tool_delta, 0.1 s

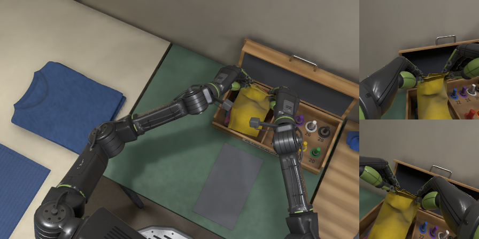R 237 1323 570, -19 82 54, 39 -44 81, 0, tips 14 42 124, 22 51 126, 3 48 126, -12 47 122, -28 49 109. L 163 1328 613, 66 75 9, -31 38 -87, 0, tips 15 -44 125, 22 -56 127, 2 -48 125, -12 -47 122, -27 -49 110. Base. Camera 2371, -4 94 35, 100 4 0

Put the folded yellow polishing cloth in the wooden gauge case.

R498499505t505535480i496477489m502489494r500501500l500500500 L496500504500500500500t505463479i497527488m503509495r500500500l500500500
